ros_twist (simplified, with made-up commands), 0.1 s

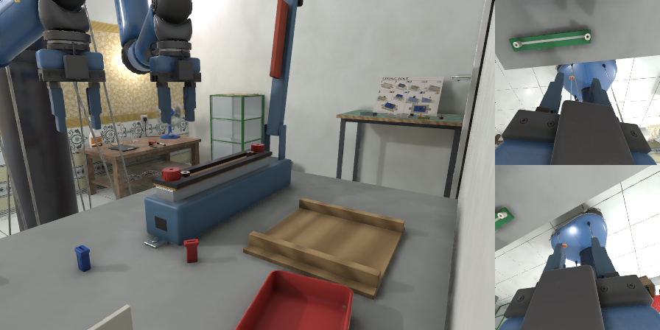R 355 -173 150, 0 0 -100, -38 -92 0, 46. L 430 9 150, 0 0 -100, -38 -92 0, 46. Base. Camera 893 -528 224, -46 85 -25, 88 48 1

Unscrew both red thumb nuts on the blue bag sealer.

right_twist: {linear: {x: 0.000, y: 0.000, z: 0.000}, angular: {x: 0.00, y: 0.00, z: 0.00}}
right_gripper: {position: 0.046}
left_twist: {linear: {x: 0.000, y: 0.000, z: 0.000}, angular: {x: 0.00, y: 0.00, z: 0.00}}
left_gripper: {position: 0.046}
cmd_vel: {linear: {x: 0.169, y: -0.165}, angular: {z: 0.37}}
